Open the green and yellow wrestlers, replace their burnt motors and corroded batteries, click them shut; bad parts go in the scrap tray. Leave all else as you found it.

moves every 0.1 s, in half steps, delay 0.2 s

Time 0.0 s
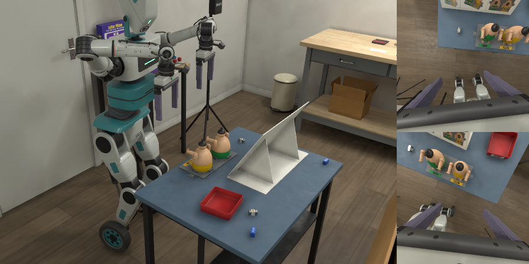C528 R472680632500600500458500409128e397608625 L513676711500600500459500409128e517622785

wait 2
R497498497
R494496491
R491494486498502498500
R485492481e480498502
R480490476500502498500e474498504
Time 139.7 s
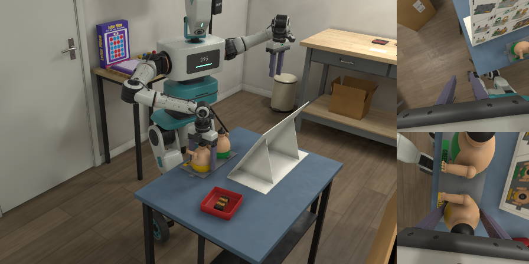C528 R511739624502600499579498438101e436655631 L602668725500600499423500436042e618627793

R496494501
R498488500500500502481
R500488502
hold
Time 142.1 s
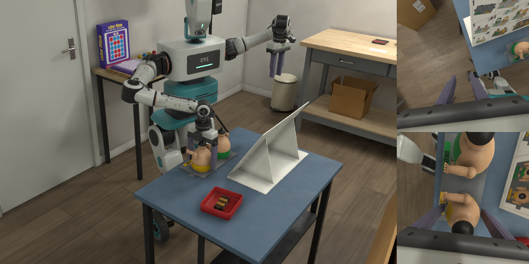C528 R510737625500600500579500438112e436655631 L602669724500600500423500436042e618627793

R500430500e492470502
R500412502e490470502
R497404503e491462504
R490408508
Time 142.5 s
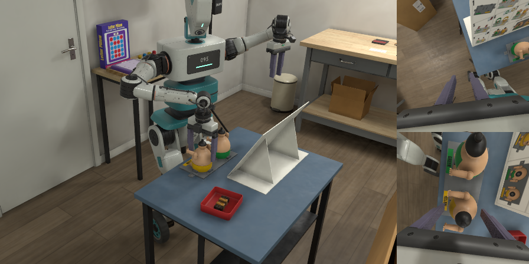C528 R510725625500600500579500438112e435650631 L602669724500600500423500436042e618627793

R476412520
R463416529
R456424534
R456430534
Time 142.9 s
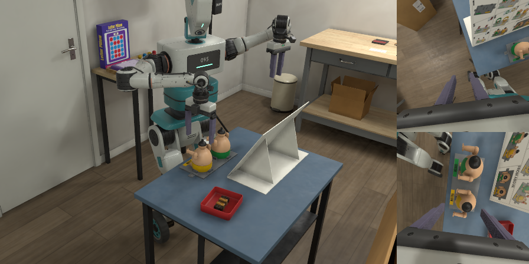C528 R506704628500600499579500438112e432642632 L602669724500600500423500436042e618627793

R463444529
R474462520
R486480511
hold
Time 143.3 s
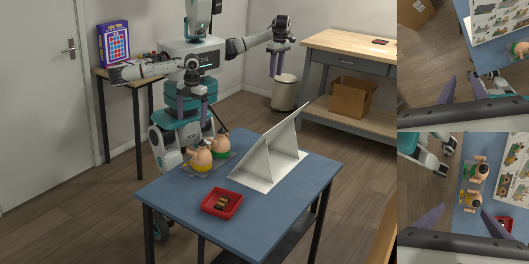C528 R497690635500600499579499438112e424638635 L602669724500600500423500436042e618627793

hold
hold
hold
hold
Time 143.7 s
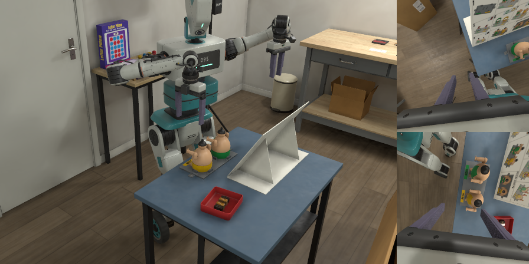C528 R496688635500600500579500438112e423638636 L602669724500600500423500436042e618627793

hold
hold
hold
hold
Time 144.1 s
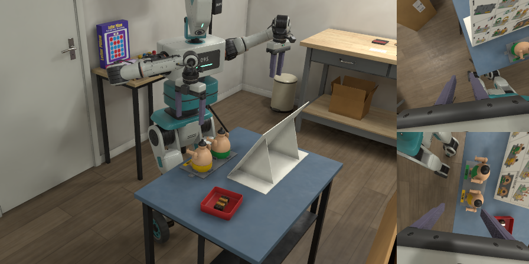C528 R496689635500600500579500438112e423638636 L602669724500600500423500436042e618627793

hold
hold
hold
hold
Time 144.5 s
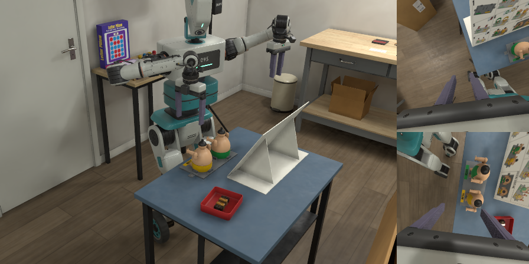C528 R496689635500600500579500438112e423638636 L602669724500600500423500436042e618627793

done
